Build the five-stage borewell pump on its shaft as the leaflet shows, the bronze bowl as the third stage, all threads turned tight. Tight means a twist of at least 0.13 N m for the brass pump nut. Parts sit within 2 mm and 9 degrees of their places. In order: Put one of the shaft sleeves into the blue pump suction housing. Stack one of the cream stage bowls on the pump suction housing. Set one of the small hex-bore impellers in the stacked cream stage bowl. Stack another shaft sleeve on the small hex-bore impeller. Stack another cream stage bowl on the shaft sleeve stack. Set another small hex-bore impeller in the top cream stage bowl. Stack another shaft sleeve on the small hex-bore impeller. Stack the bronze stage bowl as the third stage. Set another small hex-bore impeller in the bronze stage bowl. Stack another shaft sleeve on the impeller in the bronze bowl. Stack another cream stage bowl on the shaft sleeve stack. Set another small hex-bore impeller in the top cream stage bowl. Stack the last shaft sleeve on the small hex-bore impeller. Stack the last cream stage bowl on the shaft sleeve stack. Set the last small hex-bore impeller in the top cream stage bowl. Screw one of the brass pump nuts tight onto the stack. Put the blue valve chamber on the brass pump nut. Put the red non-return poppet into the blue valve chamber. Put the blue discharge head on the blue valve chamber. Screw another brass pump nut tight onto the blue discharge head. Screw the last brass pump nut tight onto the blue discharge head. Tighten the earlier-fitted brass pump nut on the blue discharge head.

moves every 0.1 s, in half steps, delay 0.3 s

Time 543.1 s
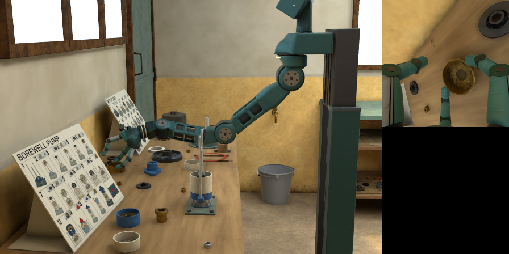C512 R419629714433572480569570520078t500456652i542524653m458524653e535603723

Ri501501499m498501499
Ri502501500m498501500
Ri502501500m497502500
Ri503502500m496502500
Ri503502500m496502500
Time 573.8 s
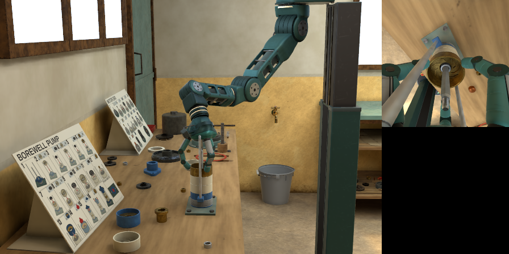C512 R508607612498600497456502590066t500460650i535520650m463521650e550553674

Ri473490491m528483488
Ri473490491m528483488
Ri473490491m528483488
Ri473490491m528483488
R500500500t500510498i486495497m515491496
R499502501t500501500i499500500m501500500
Rt500499502i501500502m499500502
Rt500499502i501501502m499501502
Rt500498502i501501502m499501502
R500502500t500498501i502501501m499501501
hold
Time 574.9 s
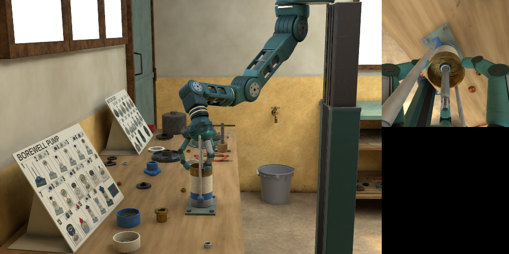C512 R508607612498600497456502590069t500458650i536521651m461522651e550552674

R501500501t500499500
Rt500498500i501501500
hold
Rt500498500i502501500
hold
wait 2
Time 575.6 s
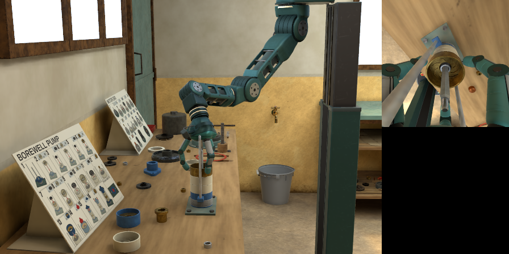C512 R508607612499600497456502590075t500454652i540523653m460523652e550553674

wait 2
R500496500
R500488500
R500466500
R500442500
R500424500
R500412500
R500410500
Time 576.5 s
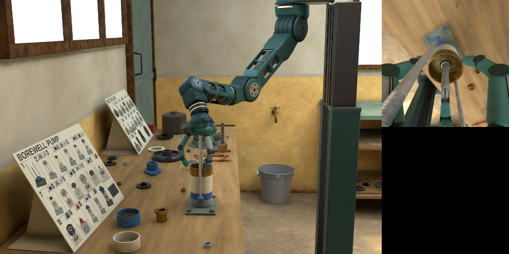C512 R508602612498600497456502590076t500454652i540523653m460523652e550552674

R500414500
R500426500
R500442500
R500468500
hold
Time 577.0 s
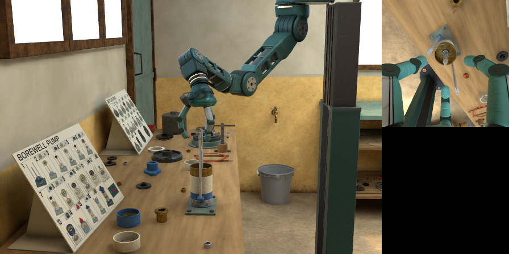C512 R508579612498600497456502590076t500454652i540523653m460523652e547547671

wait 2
Rt500499500
Rt500494501i505503501m495503501
Rt500483503i515509503m484509503
Rt500471502i526515501m474515501
Rt500471500i527516499m472516499
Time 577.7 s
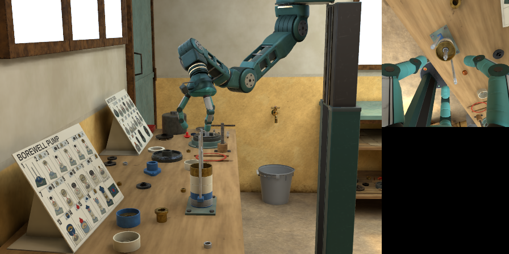C512 R508573612499600497456502590077t500453652i540523653m460523652e545544669

Rt500479497i520511497
Rt500489498
hold
Rt500498499
hold
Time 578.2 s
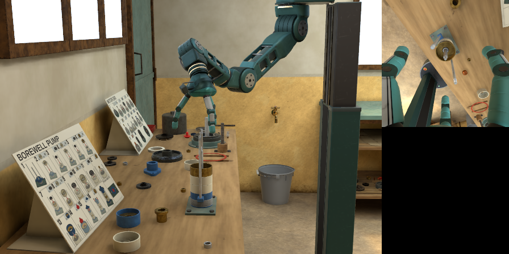C512 R508573612499600497456502590147t500419653i571541653m429541653e545544669

R497498503499502499500t500506500i498499500m502499500
R480492511496510499500t500511500i493496500m507496500
R461484520492520500500t500513500i490494500m510494499
R446478526487526501500t500510499i491495499m509495499
R439476530484530502500t500506499i491495499m508495499
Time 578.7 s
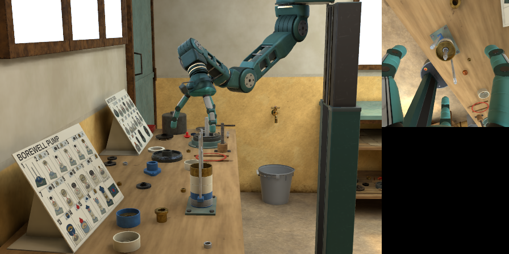C512 R507573612499600496458503590148t500419653i572541653m429541653e545544670

R435476532483532503500t500505500i490494500m510494500
R434476533483532503500t500504500i489494500m510494500
R435476534484532504500t500505500i489494500m511494500
R435474534484532504500t500507500i490494500m510494500
R437476536484530504500t500508500i489494500m510494500
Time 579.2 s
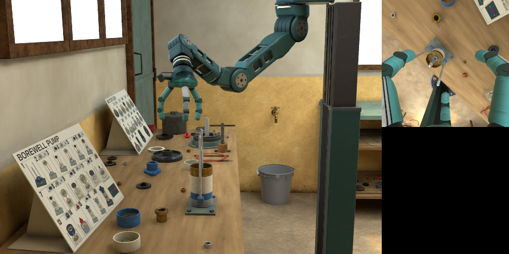C512 R491567619495599484483515597115t500433652i557533652m444533652e540544677

R437474536484530504500t500508500i489494500m510494500
R435476537483532506500t500508500i490494500m510494500
R434474536484532507500t500509500i490494500m510494500
R435476537484530507500t500509500i490494500m510494500
R434474539484530507500t500511500i490494500m510494500
